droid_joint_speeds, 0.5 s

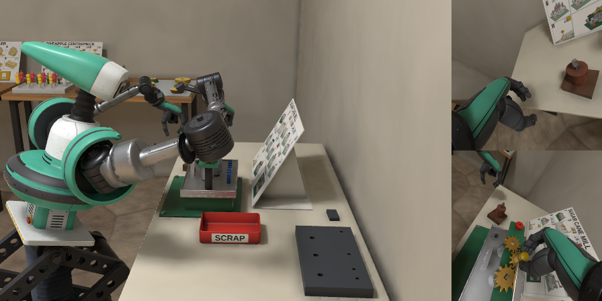R joints 138 48 -96 112 101 -63 28, 514 -52 214, -2 4 -100, 77 63 1, 18, tips 15 29 125, 24 62 126, 6 63 125, -10 43 56, -22 42 51. L joints 56 69 -18 112 65 -83 27, 561 350 116, 0 0 -100, -100 1 0, 38, tips 16 -20 124, 24 -73 126, 6 -73 125, -10 -40 66, -22 -40 59. Torso joints 120. Base. Camera -262 -1374 692, 50 80 -33, 85 -53 0

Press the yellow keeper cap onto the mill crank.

[0.00, 0.00, 0.00, 0.00, 0.00, 0.00, 0.00, 0.64, 0.000, -0.015, 0.000, 0.000, 0.020, 0.000, 0.002, 0.016, 0.000, 0.000, -0.003, 0.014, -0.001, -0.002, 0.010, 0.00, 0.00, 0.00, 0.00, 0.00, 0.00, 0.00, 0.61, 0.000, 0.000, 0.000, 0.000, 0.000, 0.000, 0.000, 0.000, 0.000, 0.000, 0.000, 0.000, 0.000, 0.000, 0.000, 0.000, 0.000, 0.000, 0.000]
